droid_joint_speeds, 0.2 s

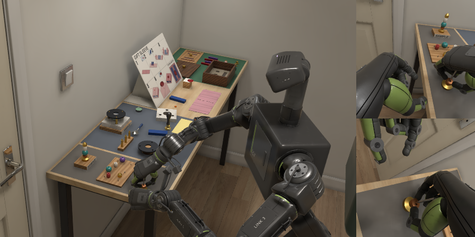R joints 36 39 -49 119 22 -88 39, 469 -176 14, 4 -19 -98, 98 21 0, 5, tips 18 32 106, 18 61 108, 6 44 68, -10 41 60, -21 40 54. L joints 57 30 -77 100 47 -35 75, 483 -73 49, -16 -69 -70, -97 25 -3, 23, tips 15 -20 124, 15 -73 125, 6 -43 74, -10 -40 66, -21 -39 59. Torso joints 420. Base. Camera 622 1174 1094, -17 -85 -49, -99 15 8

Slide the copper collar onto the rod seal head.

[0.00, 0.00, 0.00, 0.00, 0.00, 0.00, 0.00, 0.97, 0.000, 0.000, 0.000, -0.005, 0.004, 0.002, 0.000, 0.000, 0.000, 0.000, 0.000, 0.000, 0.000, 0.000, 0.000, 0.00, 0.00, 0.00, 0.00, 0.00, 0.00, 0.00, 0.76, 0.000, 0.000, 0.000, 0.000, 0.000, 0.000, 0.000, 0.000, 0.000, 0.000, 0.000, 0.000, 0.000, 0.000, 0.000, 0.000, 0.000, 0.000, 0.00]
